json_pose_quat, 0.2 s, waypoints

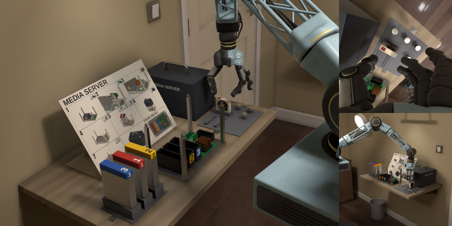R 727 -390 119, 0 0 -100, -76 -65 1, 62, tips 0 -60 176, 30 86 177, 0 25 178, -30 16 175. Base. Camera -202 776 796, 66 -59 -46, -70 -71 -8
{"arm": {"position": [0.727, -0.390, 0.119], "rotation": [0.003, 0.909, -0.418, -0.001], "gripper": 0.062, "thumb": [0.000, -0.060, 0.176], "index": [0.030, 0.086, 0.177], "middle": [0.000, 0.025, 0.178], "ring": [-0.030, 0.016, 0.175]}, "base": [0.000, 0.000, 0.000]}

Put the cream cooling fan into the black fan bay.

{"arm": {"position": [0.733, -0.387, 0.120], "rotation": [0.006, 0.952, -0.306, 0.002], "gripper": 0.051, "thumb": [0.000, -0.047, 0.176], "index": [0.030, 0.073, 0.178], "middle": [0.000, 0.026, 0.178], "ring": [-0.030, 0.026, 0.178]}}
